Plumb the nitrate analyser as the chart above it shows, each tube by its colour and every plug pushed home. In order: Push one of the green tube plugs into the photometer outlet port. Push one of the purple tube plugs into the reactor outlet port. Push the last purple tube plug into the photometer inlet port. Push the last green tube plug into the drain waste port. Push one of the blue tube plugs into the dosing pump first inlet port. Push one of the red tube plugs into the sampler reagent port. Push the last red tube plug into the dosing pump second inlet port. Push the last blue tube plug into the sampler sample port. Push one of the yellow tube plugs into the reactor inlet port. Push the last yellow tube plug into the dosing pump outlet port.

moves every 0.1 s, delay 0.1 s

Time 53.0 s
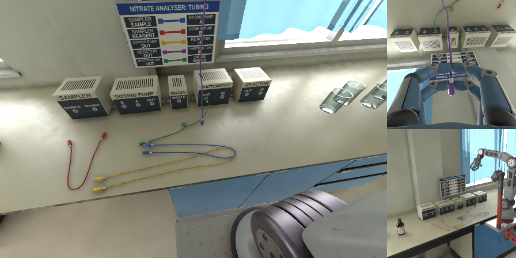C549 R508494363481583553402490481000t518493631i518505632m482511629r482488628e548467244 E491549

hold
hold
hold
hold
R508503507500500499500
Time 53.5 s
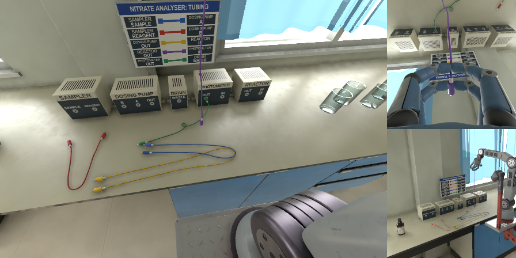C549 R508494363481583553402490481000t518493631i518505632m482511629r482488628e548467244 E491549

R517507515501501498500
R525510523501502496500
R530511527501502495500
R533513531501502494500
R533513530502502495500
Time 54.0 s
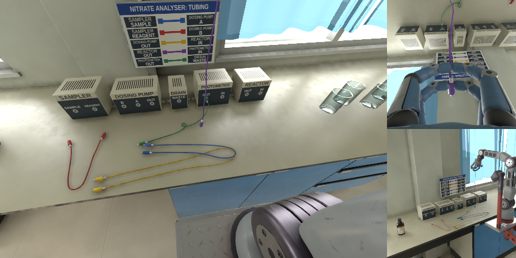C549 R519498373487583554402496483000t518493631i518505632m482511629r482488628e545466251 E491549

R532513529501502495500
R533513529501502495500
R533513530501502495500
R533514528501502495500
R533519519500502495500
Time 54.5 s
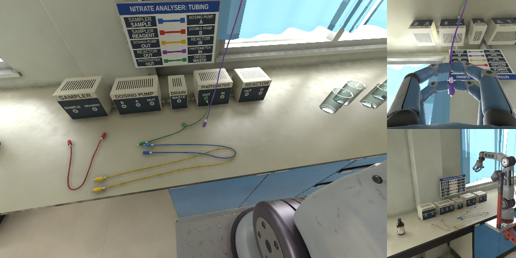C549 R537505389497583556401505486000t518493631i518505632m482511629r482488628e544466263 E491549

R532525508500502496500
R526529491500502497500
R520530477500501497500
R515529469501501497500
R513530467500501498500
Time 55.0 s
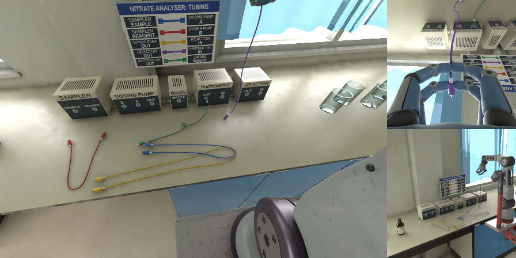C549 R551519386503583556401511489000t518493631i518505632m482511629r482488628e545466256 E491549

R511530466500501498500
R511531467499501498500
R513532468499501497500
R515534470499501497500
R518537475499501497500
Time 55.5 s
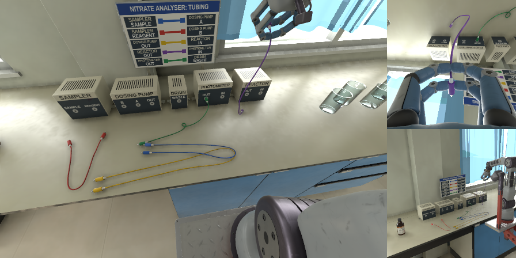C549 R557536369508583555402516490000t518493631i518505632m482511629r482488628e543467242 E491549

R522540481499501497500
R525542489497501496500
R527544495495501496500
R528545503493501497500
R529545509491501498500
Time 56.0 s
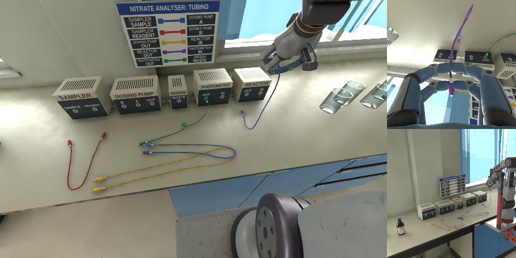C549 R570558362513585551403521491000t518493631i518505632m482511629r482488628e543466249 E491549

R526546515489501500500
R522547517488501501500
R517547521488500502500
R512547525488500502500
R505547530489500503500
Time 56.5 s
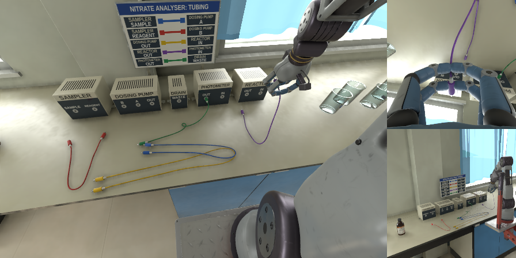C549 R582583371512594532402517488000t518493631i518505632m482511629r482488628e553470282 E491549

R499546532489500504500
R497544533489500504500
R496541533489500504500
R495537532489500504500
R495533531489500503500
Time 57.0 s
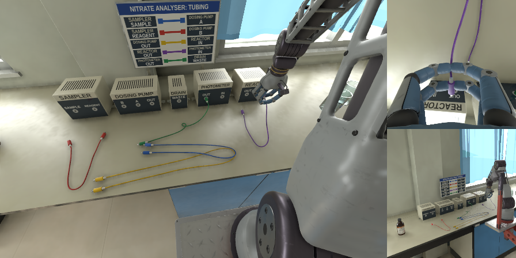C549 R581607387505599512401507485000t518493631i518505632m482511629r482488628e560486314 E491549

R496529529490500503500
R496525527491500502500
R496520524494500501500
R496516519497500501500
R499508510
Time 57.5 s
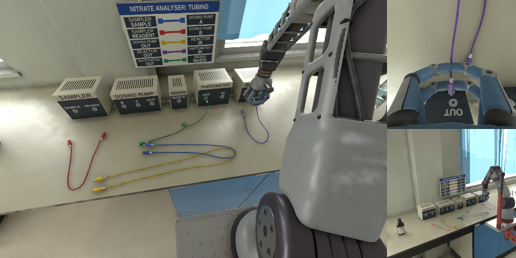C549 R579620401501600496401501485000t518493631i518505632m482511629r482488628e561502332 E491549

R500503504500500500500
hold
hold
hold
hold
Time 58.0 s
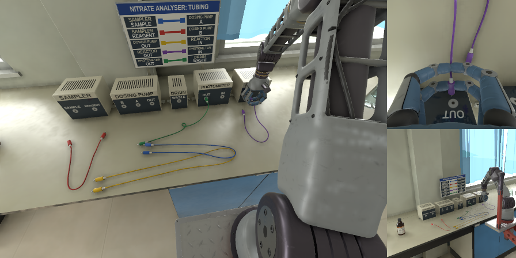C549 R579622403501600496401500485000t518493631i518505632m482511629r482488628e561503333 E491549

R498500504
R496500508
R496501510
R497500509
R498500508
R499500507500500500500
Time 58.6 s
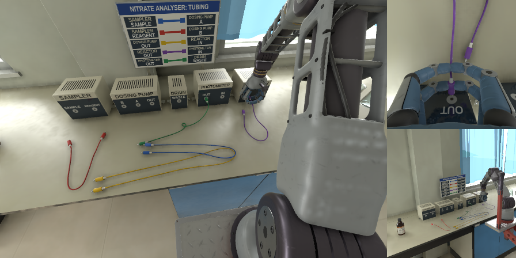C549 R578622407501600495401500485000t518493631i518505632m482511629r482488628e561505335 E491549

R499501505
R499500505
R499500506
R499500507
R499500508
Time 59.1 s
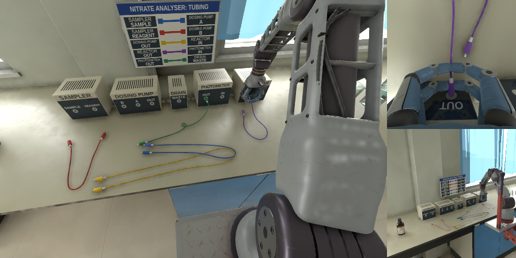C549 R577622409501600495401500485000t518493631i518505632m482511628r482488628e561507337 E491549

R499499510
R498499512
R498500511
R498499511
R498499510i500465462m500468472r500532473
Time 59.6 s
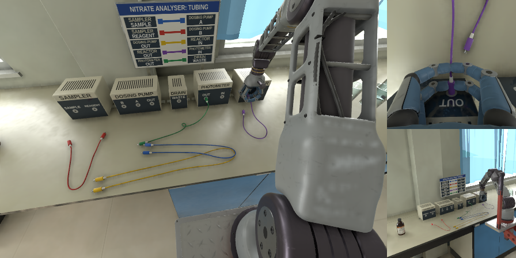C548 R577622411501600495401500485000t518493631i518505632m482511628r482488628e560508338 E491549

R499499507t500516485i500474475m500476482r500524483
R500499504t500498495i500498492m500496496r500505496
R500499502t500484500i500517499m500513502r500489502
Rt500481502i500522500m500516502r500486502
R499500500t500484503i500520502m500516502r500485502
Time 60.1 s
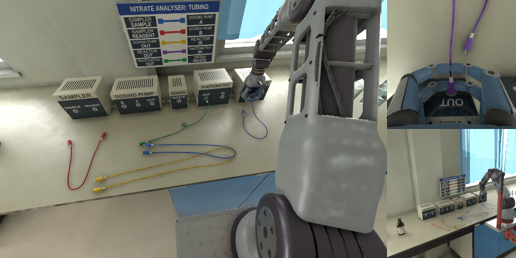C549 R577621411501600496401500485012t519484630i518512629m482516629r482483629e560508337 E491549

Rt500494501i500509501m500507501r500493501
Rt500500499i500502500m500501500r500499500
hold
Rm500499500
Rr500501500
R501499499t500503500i500498500m500499500r500501500
R501491496t500504500i500496500m500496500r500504500
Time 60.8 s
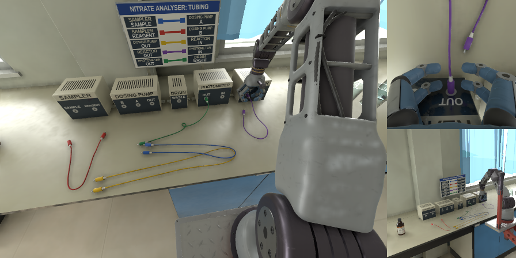C549 R577622411501600495401500485035t519475631i518525630m482526630r482475630e560508337 E491549

R501481492t500506497i500490496m500490496r500510496
R502470489t500499500i500499500m500499500r500501500
R502465486499501500500t500499500i500498500m500498500r500502500
R497468485499507500500t500508497i500487495m500487495r500513495
R492477485500514500500t500500501i500501501m500500501r500499501
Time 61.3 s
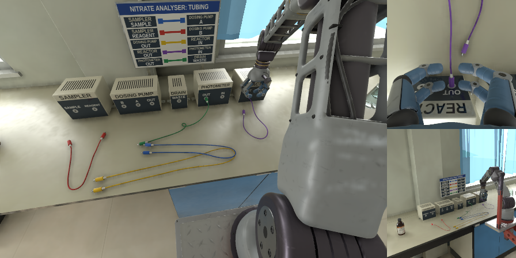C549 R578609406501600495401500486025t519478630i518520629m482520629r482480629e559498329 E491549

R486493487500521500500t500499501m500504502r500496502
R483507489499524500500t500496502
R485524493499518500500
R489531494500509500500
R493531497
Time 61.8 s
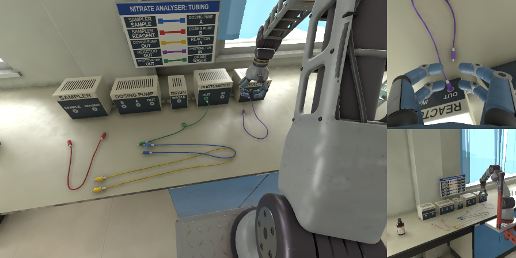C549 R571611400499600495402500519026t519479630i518521630m482521630r482479630e557497328 E491549

R496524498
R498514499
hold
hold
hold
